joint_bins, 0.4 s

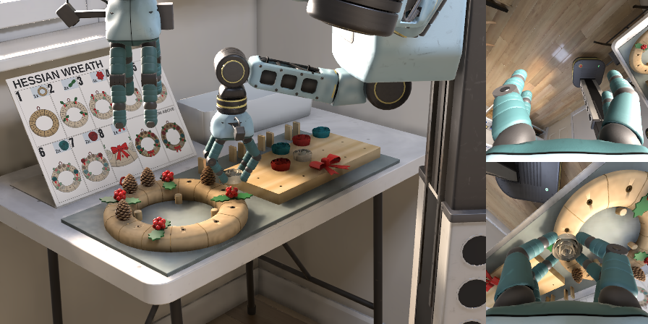R joints -23 0 -3 127 -1 -103 -7, 294 -217 119, 1 1 -100, 99 16 1, 24, tips 19 -20 129, 19 20 130, -19 21 130, -19 -21 130. L joints 120 69 -106 110 104 -98 131, 428 307 442, 0 0 -100, 0 -100 0, 112, tips 19 66 131, 19 -66 131, -19 -66 131, -19 66 131. Torso joints 810. Base. Camera 341 1297 754, -4 -93 -37, -100 5 -1

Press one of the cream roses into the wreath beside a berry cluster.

127 128 127 113 127 145 129 21 128 128 128 128 128 127 128 128 127 128 128 128 128 128 128 128 128 128 128 255 128 128 128 128 128 128 128 128 128 128 128 128 128 128 128 128
